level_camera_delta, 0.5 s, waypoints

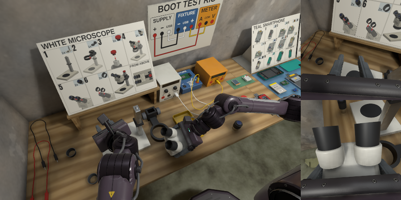R 91 688 322, -69 71 -18, -25 0 97, 98. L -181 537 327, -52 50 69, 80 0 61, 34. Base. Camera 762, -1 77 64, 100 1 0

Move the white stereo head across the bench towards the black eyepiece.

R553450534500494501490 L501499499500500500500 B500500500
